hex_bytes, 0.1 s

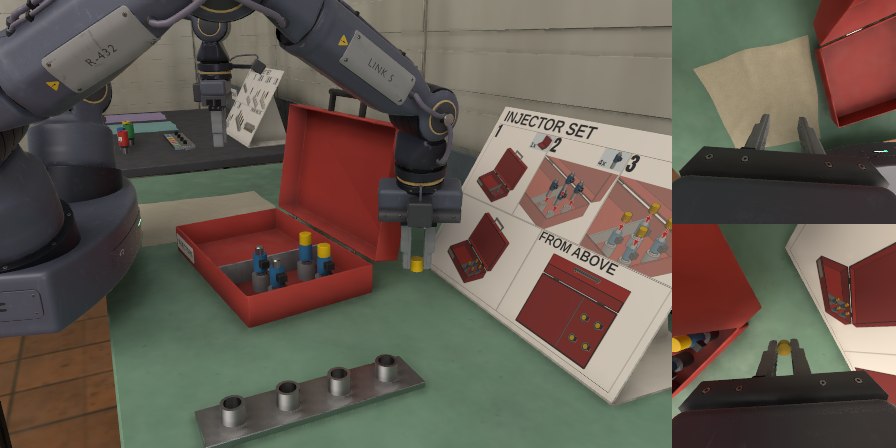R 115 310 734, 3 98 17, 99 -1 -11, 18. L -243 200 1125, -1 100 0, 7 0 -100, 40. Base. Camera 382, 0 33 94, 100 1 0

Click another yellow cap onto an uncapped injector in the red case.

827707774800800800EA3800800800800800800A30800800800
